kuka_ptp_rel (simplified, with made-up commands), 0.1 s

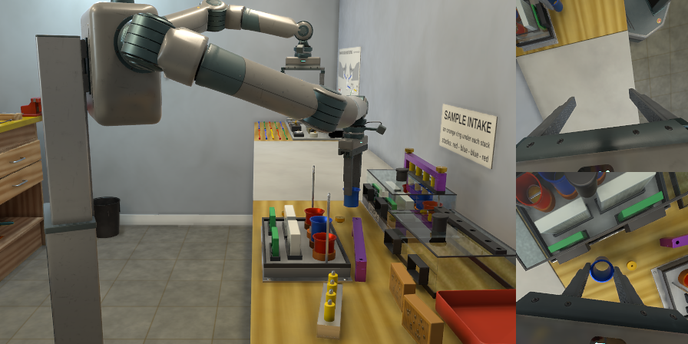R joints 68 18 -76 68 67 -87 -77, 720 -118 83, 1 0 -100, -83 -55 -1, 55. L joints 111 28 -123 67 116 -78 93, 750 278 326, 0 0 -100, -89 46 0, 128. Torso joints 863. Base. Camera -163 -1388 483, 39 89 -22, 92 -40 0

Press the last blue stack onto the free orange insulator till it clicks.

R: PTP_REL {A1 -0.76, A2 4.04, A3 1.29, A4 5.18, A5 0.49, A6 -0.97, A7 4.15}
R: GRIP(44.6)
L: PTP_REL {A1 -0.03, A2 0.02, A3 0.00, A4 -0.06, A5 0.01, A6 0.00, A7 -0.07}
